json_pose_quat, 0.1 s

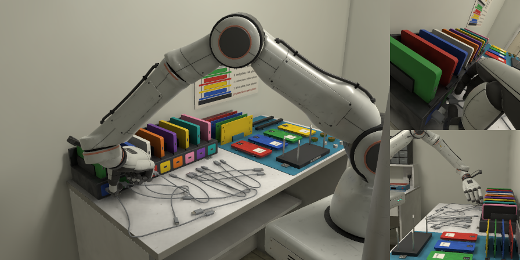R 659 316 27, 35 -2 -94, 41 -90 17, 15, tips 24 41 155, 25 93 157, 9 61 106, -14 57 94, -31 55 85. Base. Camera -317 684 572, 79 -51 -34, -55 -84 -2
{"arm": {"position": [0.659, 0.316, 0.027], "rotation": [0.049, 0.959, 0.221, 0.169], "gripper": 0.015, "thumb": [0.024, 0.041, 0.155], "index": [0.025, 0.093, 0.157], "middle": [0.009, 0.061, 0.106], "ring": [-0.014, 0.057, 0.094], "little": [-0.031, 0.055, 0.085]}, "base": [0.000, 0.000, 0.000]}

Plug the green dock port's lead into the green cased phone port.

{"arm": {"position": [0.658, 0.316, 0.027], "gripper": 0.012, "thumb": [0.024, 0.044, 0.155], "index": [0.025, 0.090, 0.157], "middle": [0.009, 0.062, 0.106], "ring": [-0.014, 0.057, 0.093], "little": [-0.030, 0.055, 0.084]}}
